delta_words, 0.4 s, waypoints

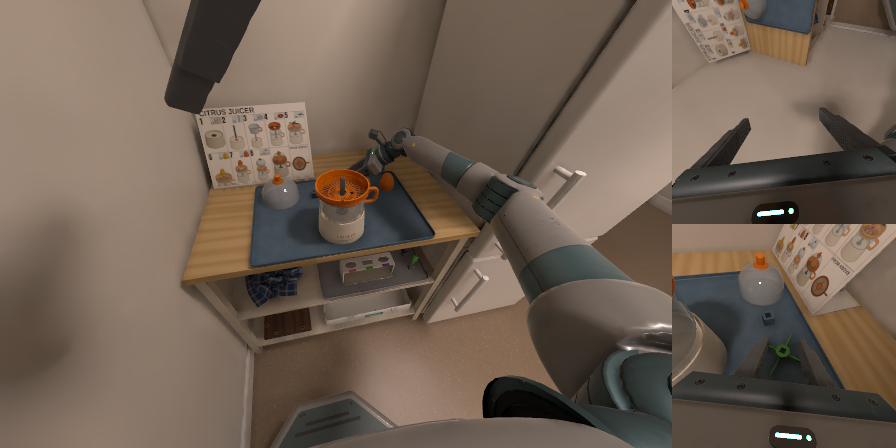R 27 494 728, -74 65 18, 24 0 97, 54. L -136 18 253, -69 68 24, 26 54 -80, 128. Base. Head -12 45. Camera 568, 0 71 70, 100 0 0

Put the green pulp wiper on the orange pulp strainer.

R left 12 down 47 away 4 ccw 1 L right 0 B500500500
